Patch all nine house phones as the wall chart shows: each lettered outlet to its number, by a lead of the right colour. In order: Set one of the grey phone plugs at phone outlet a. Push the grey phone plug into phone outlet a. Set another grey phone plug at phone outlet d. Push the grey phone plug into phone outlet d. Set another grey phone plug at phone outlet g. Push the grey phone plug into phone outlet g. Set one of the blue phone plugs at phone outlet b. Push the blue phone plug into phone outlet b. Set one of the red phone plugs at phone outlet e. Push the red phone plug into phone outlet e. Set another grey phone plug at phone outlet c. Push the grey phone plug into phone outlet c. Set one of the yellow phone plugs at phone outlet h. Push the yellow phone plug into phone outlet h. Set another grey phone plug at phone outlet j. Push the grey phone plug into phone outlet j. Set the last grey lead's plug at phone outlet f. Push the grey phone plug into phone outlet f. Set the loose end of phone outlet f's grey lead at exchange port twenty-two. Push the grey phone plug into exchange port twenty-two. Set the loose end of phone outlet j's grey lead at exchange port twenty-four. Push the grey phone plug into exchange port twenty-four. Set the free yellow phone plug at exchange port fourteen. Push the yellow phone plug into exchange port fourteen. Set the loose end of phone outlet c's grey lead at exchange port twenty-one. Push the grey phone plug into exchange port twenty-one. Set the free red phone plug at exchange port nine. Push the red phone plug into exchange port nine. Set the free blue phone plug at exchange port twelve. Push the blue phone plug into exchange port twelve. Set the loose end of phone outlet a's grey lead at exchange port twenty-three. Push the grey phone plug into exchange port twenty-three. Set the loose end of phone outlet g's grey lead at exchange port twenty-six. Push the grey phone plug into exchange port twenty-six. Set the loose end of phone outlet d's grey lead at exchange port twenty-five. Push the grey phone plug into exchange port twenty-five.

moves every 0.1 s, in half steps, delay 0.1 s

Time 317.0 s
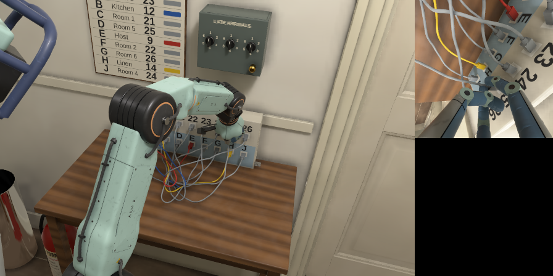C535 R529674502513587547522451584015t500526611i510504647m491504647e474593405

R500498503
R497498506
R499498510t500500501i500501500m501501500
R502498513i499503501m502503501
R504500514t500499498i499506502m503506502
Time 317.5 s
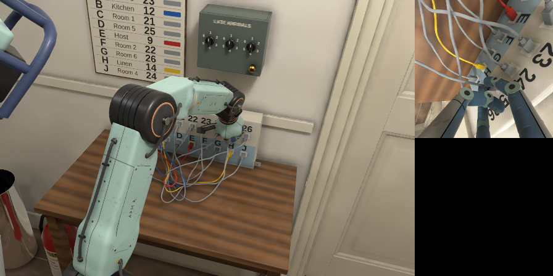C535 R529674503513587547522451584014t500526610i509502646m490502646e474594405

R504500514i497510502m504510502
R501498514i496512502m503512502
R501498514t500500499m501513502
R506500511
R509500511
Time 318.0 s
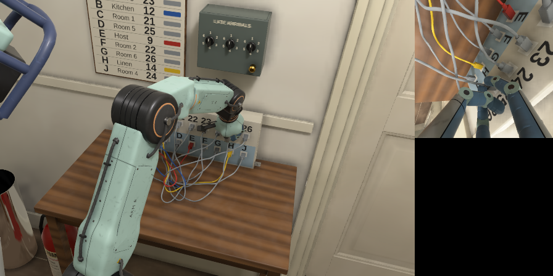C535 R529674504513588547522452585014t500525608i509503648m490502647e475594406

R506504511
R502506510t500500502i499504499m503504499
R500504506i499507498m504507498
R500500500i499509498m505509497
Rt500500498i497511499m506511498
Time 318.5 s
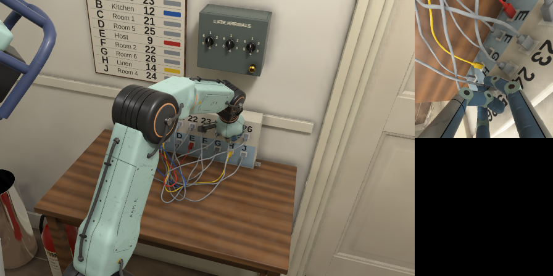C535 R530674505513587547522451584014t500525609i510503646m490502646e475594406

R499498501i495510500m506510499
Ri493509501m507509500
hold
Ri507504499m494504499
Rt500500501i507503499m493504499
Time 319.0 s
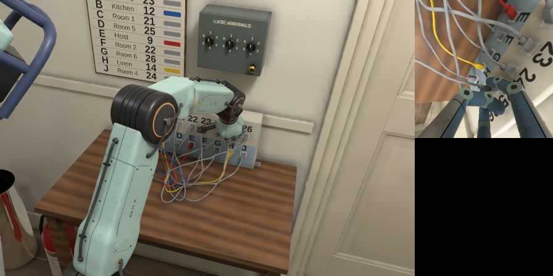C535 R529674504513587547522451585017t500525607i510507647m490507647e475594406

hold
Rt500500502i506504499m494505499
Rt500500502i508505499m494505498
Rt500500503i506503501m493504501
Rm495502502
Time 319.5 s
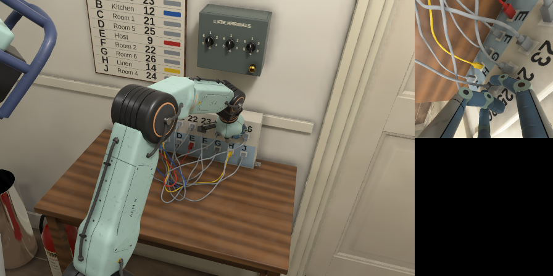C535 R530674504513587547522451584030t500525609i519512645m482512644e475594406

Rm498500502
hold
hold
R497480489
R490460472
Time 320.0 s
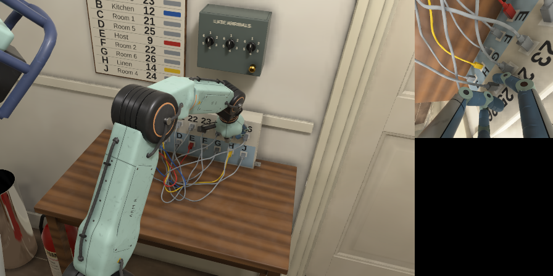C535 R530674504513587547522451584036t500525611i523514646m477514646e475594406

R479452454
R467454441
R452458427
R440462417
R434466411
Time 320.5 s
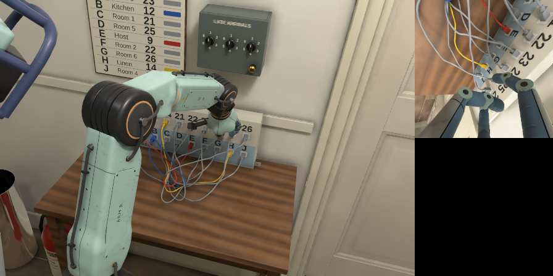C535 R521661489514587548522450584036t500525611i523514646m477513646e466586392

R434468411
R437470414
R442472421
R448476429
R456480439
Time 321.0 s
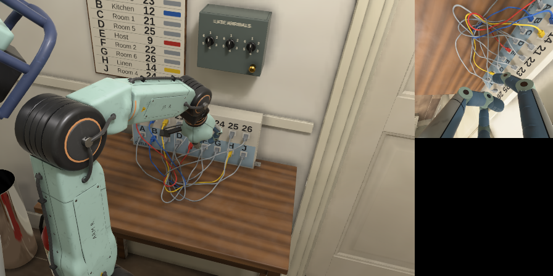C535 R503653466514587548522450584036t500525611i523514646m477513646e449580368

R465484452
R473486462
R485492478
hold
hold
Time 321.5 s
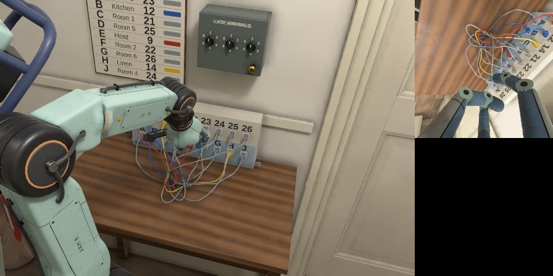C535 R496650456514587548522451584036t500525611i523514646m477513646e441581354

hold
Rt500486517i498498500m503498500
Rt500452534i508504500m492504500
Rt500436530i519510500m481510500
Rt500440516i526515500m474515500
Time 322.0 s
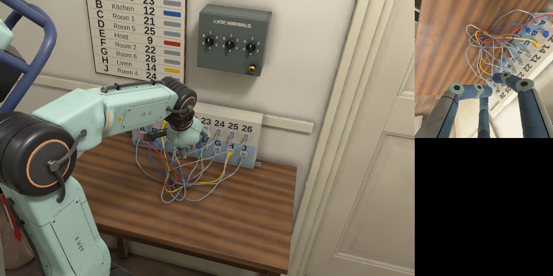C535 R496650456513587547522451584027t500495638i526515647m474515646e441581354

Rt500450504i531518500m469518500
Rt500456500i530517500m470517500
Rt500472500i520512500m480512500
hold
Rt500496500i505503499m494503499
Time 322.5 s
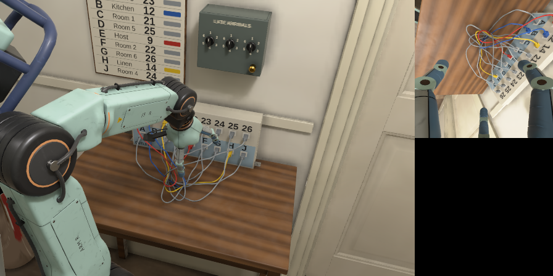C535 R496650456513587547522451584140t500421647i567539647m433538647e441581354

Rt500497499
Rt500497499
Rt500499500
hold
Rt500501500
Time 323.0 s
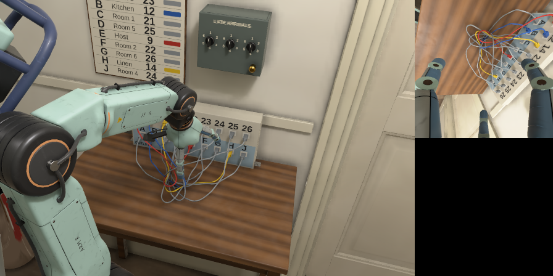C535 R496650456513587547522451584142t500417647i570540647m429541646e441581354

hold
hold
hold
hold
hold
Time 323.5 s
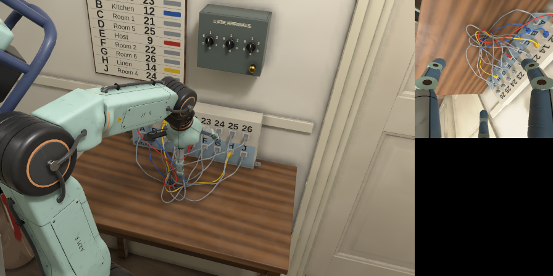C535 R496650456513587547522451584142t500418647i570541647m429541646e441581354

done
